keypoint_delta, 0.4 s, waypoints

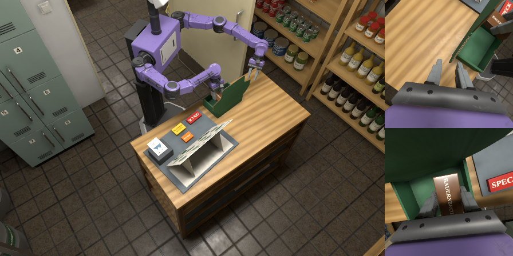R 146 1592 1257, 16 96 -24, -82 -1 -57, 53. L 375 1520 1355, -21 87 -45, -91 0 42, 34. Base. Camera 2583, -2 85 53, 100 2 0

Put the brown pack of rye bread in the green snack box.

R511525505499501507515501501 L500500500 B500500500
